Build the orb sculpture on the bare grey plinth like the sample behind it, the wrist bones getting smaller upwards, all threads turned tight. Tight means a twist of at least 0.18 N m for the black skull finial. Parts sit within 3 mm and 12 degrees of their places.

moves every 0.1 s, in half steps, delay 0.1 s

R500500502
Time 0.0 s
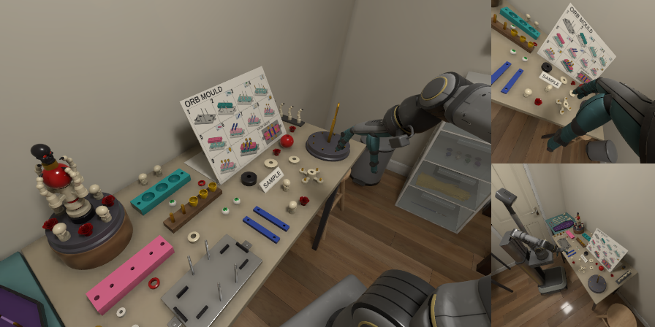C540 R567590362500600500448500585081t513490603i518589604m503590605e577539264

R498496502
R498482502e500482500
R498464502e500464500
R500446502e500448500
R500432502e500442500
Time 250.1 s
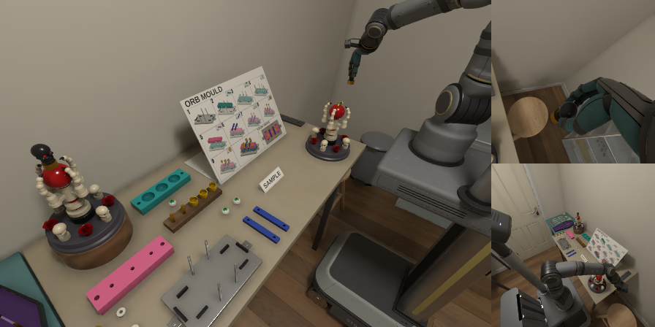C540 R604586485500600500519500598026t513520604i520559605m505559605e643510401

B490563500
B491557500
B492549499
B493540499
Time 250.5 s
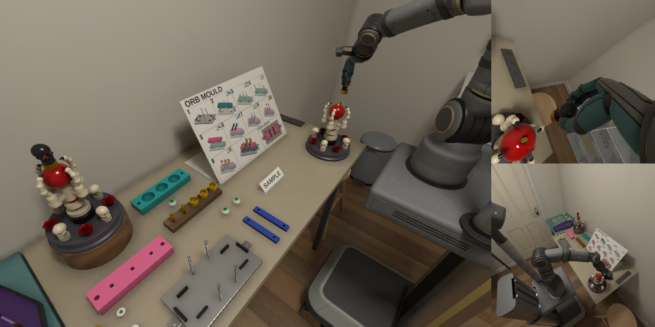C540 R591586464500600500519500598026t513520604i520559605m505559605e629510378

B495529500
B497518500
hold
hold
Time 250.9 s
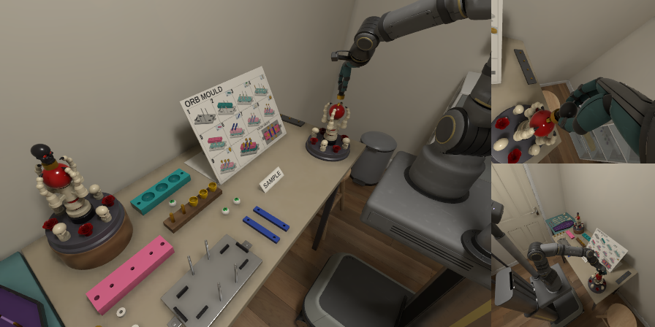C540 R586586454500600500519500598026t513520604i520559605m505559605e623510367

hold
hold
hold
hold
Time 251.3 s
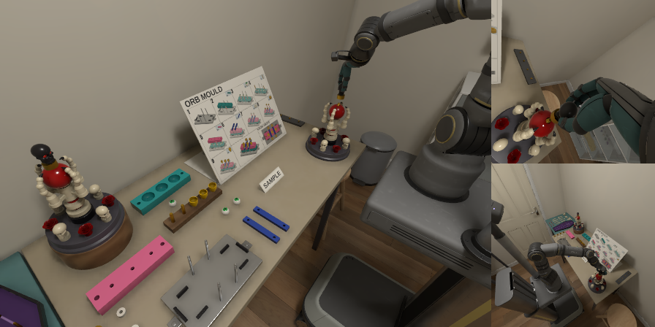C540 R586586455500600500519500598026t513520604i520559605m505559605e622510367

hold
R499506496503500504500t499512498
R500514490505500505500
R500520490
R501522494
R500520498
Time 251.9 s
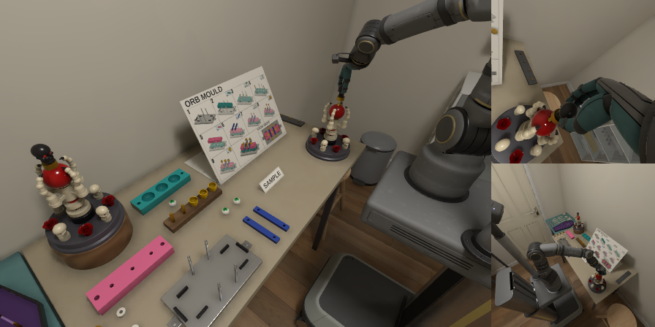C540 R586587454498600502519498598026t512520604i520558605m505559605e622510365

R500520500
Rt502512497
hold
R500508502500500500500
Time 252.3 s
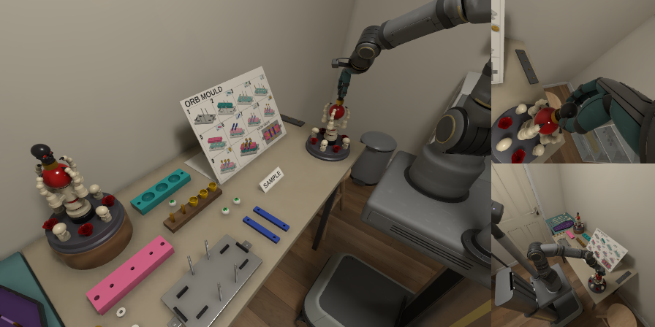C540 R586590453498600502519498598026t512520604i520558605m505559605e622510366

hold
hold
hold
R498502502
R498498502
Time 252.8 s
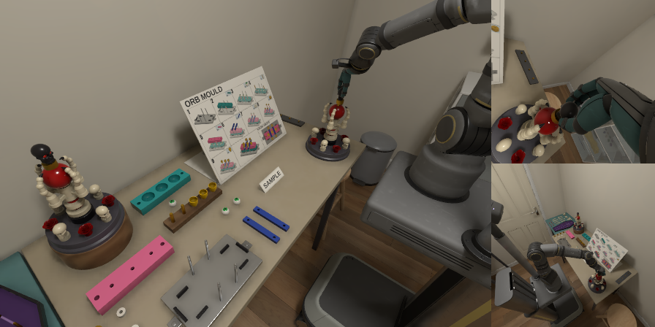C540 R586590453498600503519498598026t512520604i520558605m505559605e622510366

R498496502
R498494502
hold
hold
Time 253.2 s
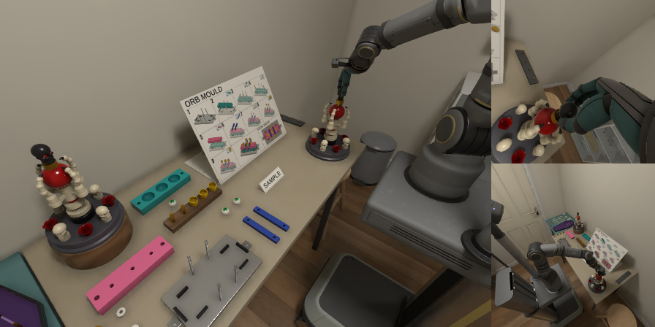C540 R586590453498600503519498598026t513520604i520558605m505559605e622510366

hold
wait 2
R498502502
R498506502
R500508502
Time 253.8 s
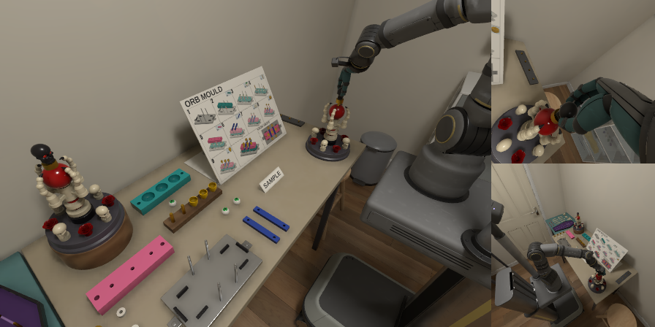C540 R586589454498600503519498598026t513520604i520558605m505559605e622510366

R500510502
R500510502
hold
hold
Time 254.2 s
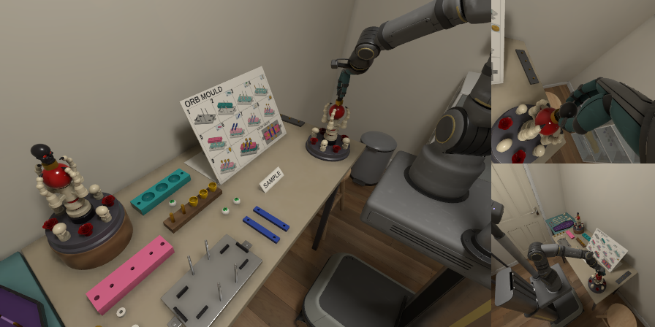C540 R586591454498600502519498598026t513520604i520558605m505559605e622510367

hold
hold
R498502502500522500500
R498502502500548500500
R499502504500582500500
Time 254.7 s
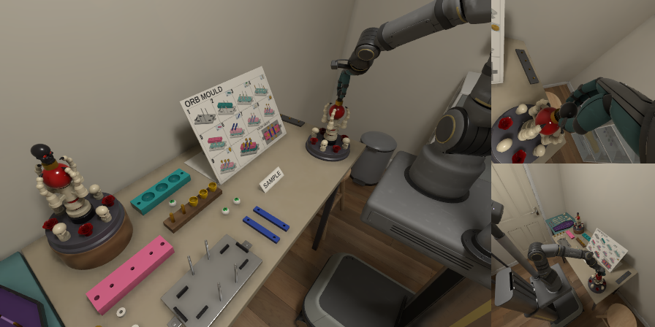C540 R586591454498600503521498598026t513520604i520558605m505559605e622510367

R499502504500608500500t503512498
R499502504500626500500
R499502506500634500500
R499502506500638498500
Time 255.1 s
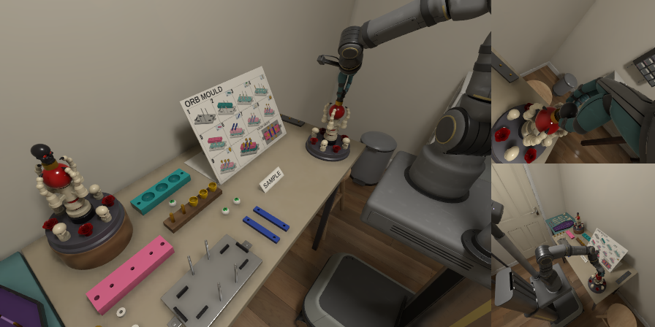C540 R585591454499600503565499576026t512520604i520558605m505559605e624512382

R499502504499638496500
R501504504499638496500
R501504504499638496500e451560576
R503504504500638498500e445552553
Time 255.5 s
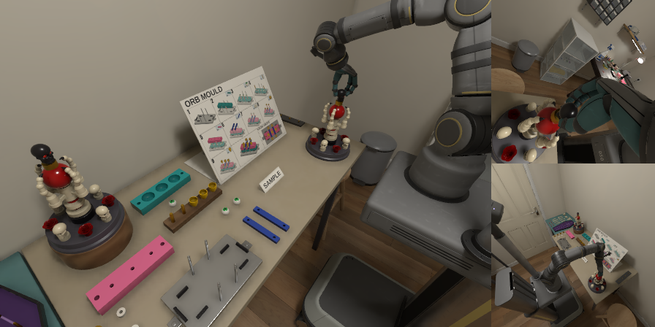C540 R585591454501600503599499513026t512520605i520558605m505559605e619520402

R503502504500636498500e442544533
R503502504500620498500t504512497i499496499m500495498e446534518
R503502504498602498500e439526501
R503502504500574498500e446516492
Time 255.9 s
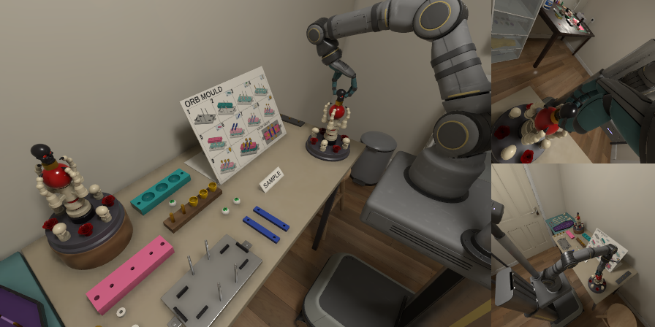C540 R586591454503600501583498444026t512520605i520557605m505558605e611528408

R501500504500544500500
hold
hold
hold
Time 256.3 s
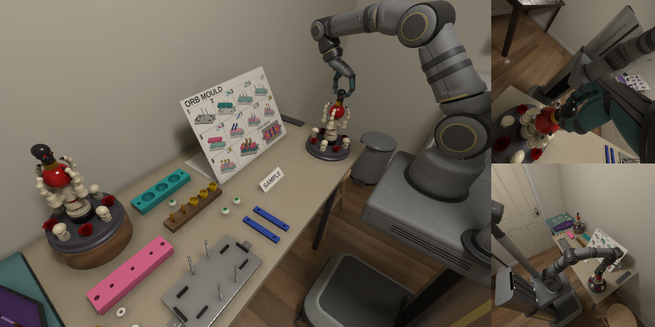C540 R586591454503600500561498421026t513520604i520558605m505559605e604529408

hold
R502502502t502508498i499496499m500496499
R502502502500498500500t501502500i500499500m500499500
R502502502500496500500t500499500i500501500m500501500
R502502502500494500500t500499500i500502500m500502500
R502502502500492500500t500498500i500502500m500502500
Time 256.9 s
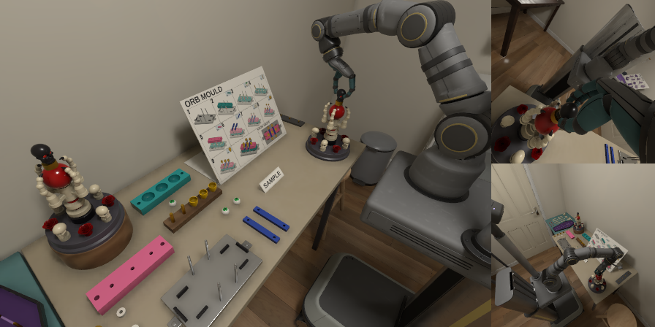C540 R586591454503600500561498421028t513519604i520559605m505559605e604529407

R500500502500486500500t500498500i500503500m500503500
R500498500500468500500t500494500i500505500m500505500
R498498500500446500500i500505500
R498498498500414500500i500504500
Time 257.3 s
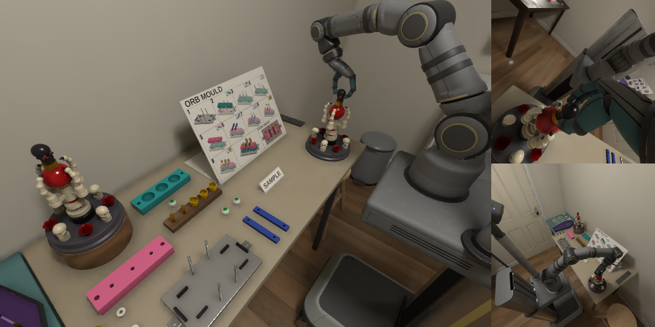C540 R586591455503600500567498426034t513516604i520562605m505563605e604529407

R498500498500386500500m500502500
R498498498500366500500
R500498498500356500500
R498496498500354500500
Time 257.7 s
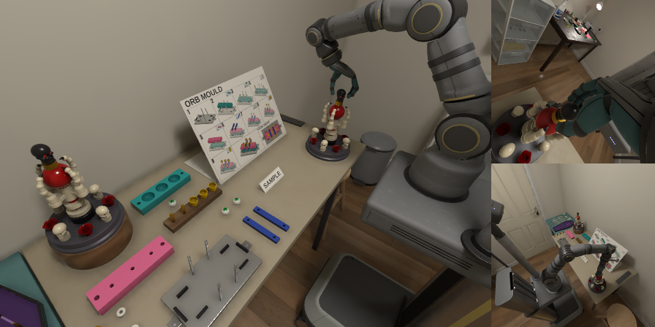C540 R586591455502600502595498470041t513512604i520566605m505566605e604523400

R500498498500352500500
R499498496500352500500
R499498496500352500500
R499498496500352498500
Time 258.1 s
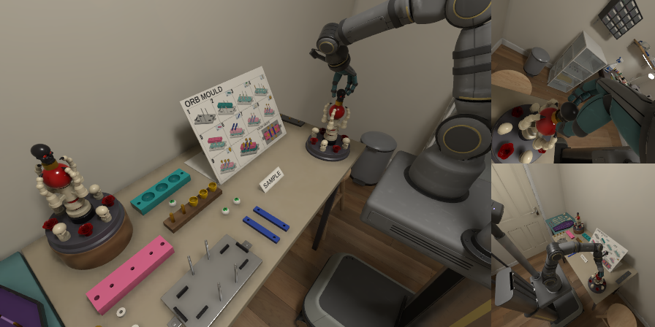C540 R585591454500600503588499547042t513512604i520566605m505567605e613514386

R499498496498354498500
R502500498500358498500
R502500498498364500500
R502498500500378502500
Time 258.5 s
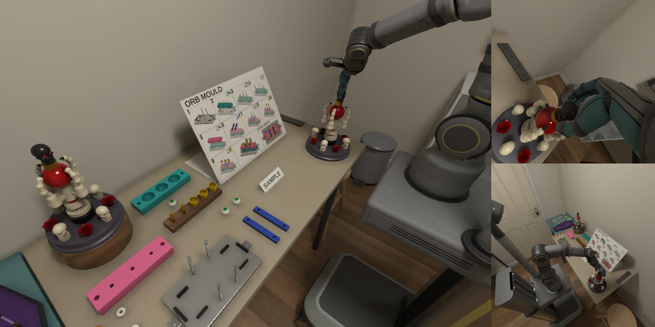C540 R585591454499600501528499596042t513512604i520566605m505567605e625510372

R500496502502392502500
R501494506504404501500
R503496506504408499500
R503498506502408500500
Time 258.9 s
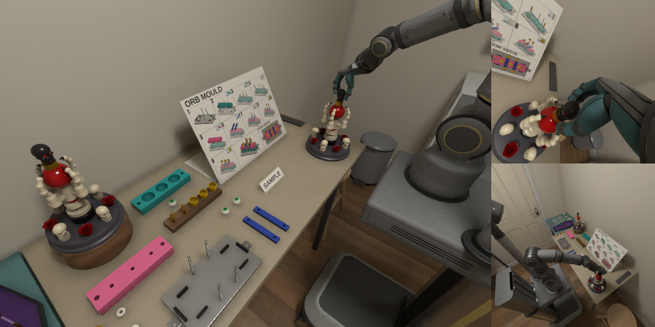C540 R586591453498600499467500594042t513512604i520566605m505567605e631510368

R501500504500404500500
R501500504500396500500
R499496504502380502500
R499494506505366503500
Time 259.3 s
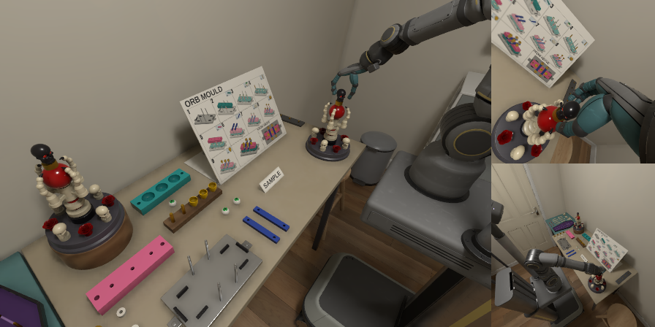C540 R586591453500600498426501567042t513512604i520566605m505567605e632510373

R497492507505356503500
R497494507503352504500
R499498504501350504500e399564609
R500502502498350502500
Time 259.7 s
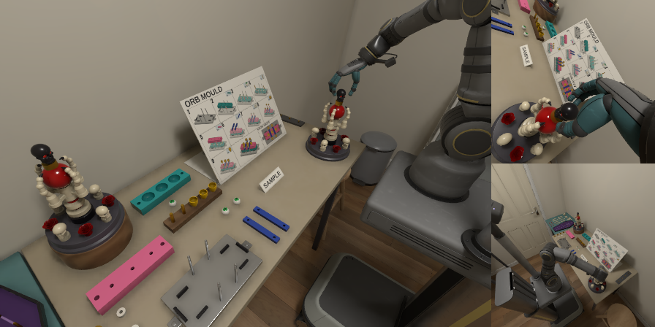C540 R586590454501600500400501500042t513512604i520566605m505567605e614514385

R500502502498352502500
R500502500498352500500
R500500500498354500500e488550567
R498500500498354500500e507536556
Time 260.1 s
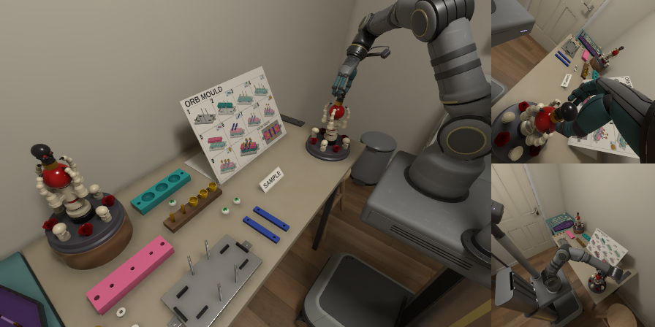C540 R586591454500600500431501427042t513512604i520566605m505567605e603524400

R498498502498354500500e519524544
R499496504500364500500e525514533
R498498502500384500500e539508530
R498496502500408502500e555506532
